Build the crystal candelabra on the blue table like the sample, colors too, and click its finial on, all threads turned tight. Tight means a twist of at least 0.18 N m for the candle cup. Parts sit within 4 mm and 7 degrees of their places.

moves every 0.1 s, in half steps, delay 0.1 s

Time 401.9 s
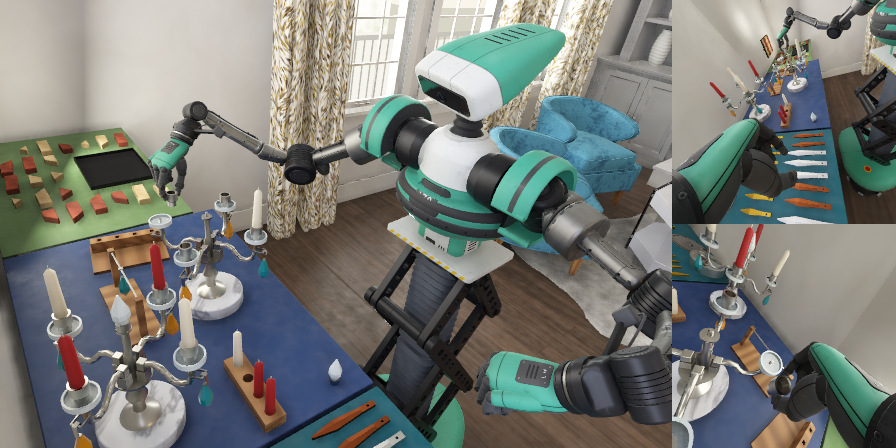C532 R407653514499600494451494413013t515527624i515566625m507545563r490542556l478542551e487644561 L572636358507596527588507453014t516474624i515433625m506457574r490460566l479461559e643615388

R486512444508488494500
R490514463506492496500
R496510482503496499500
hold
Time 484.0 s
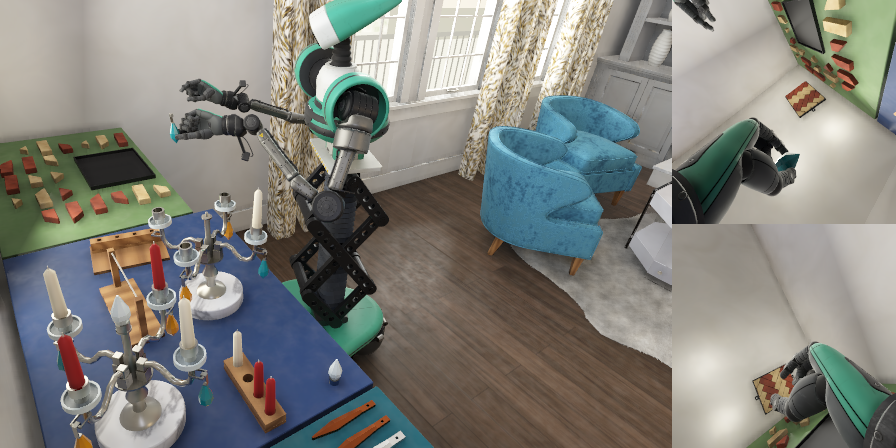C532 R377638674438512423431445547014t515526624i515568626m506543574r490540566l478539559e499670727 L397636569426507434566496425009t515470624i516436625m506456563r490457556l478459551e511672549

L495582411495446502500
L491580410496448505500
L491580412496448505500e495512543
L487580411498448506500e477502524
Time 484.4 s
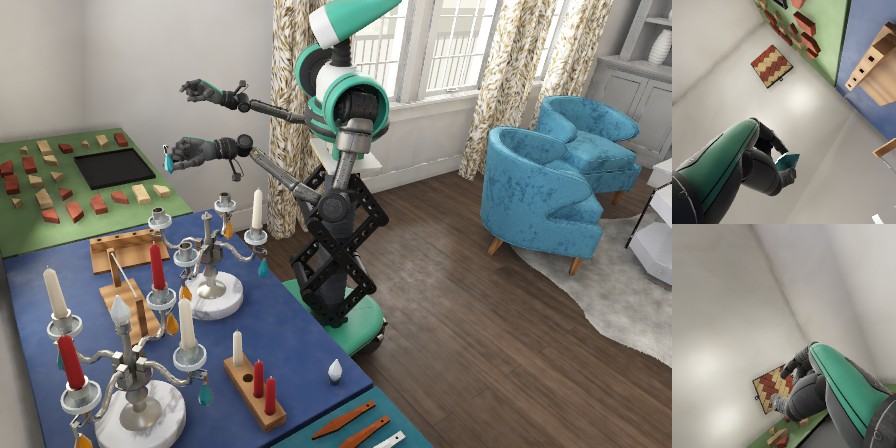C532 R377638674438512423431445547014t515526624i515568626m506543574r490540566l478539559e499670727 L396653550454505412588496453009t515470624i516436625m506456563r490457556l478459551e516677561

L486578408497450508500e466496505
L485576405499464508500e471492492
L487574404501478504500e481490481
L488572400499490502500
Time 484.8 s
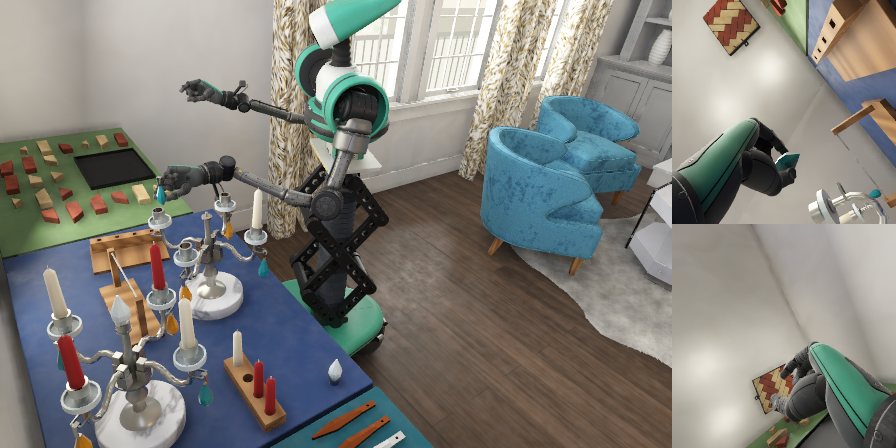C532 R376638674438512423431445547014t515526624i515568626m506543574r490540566l478539559e499670727 L394668532481502402598499481009t515470624i516436625m506456563r490457556l478459551e510677563

L490570403500496500500
L493564411
L495554424
L500542441
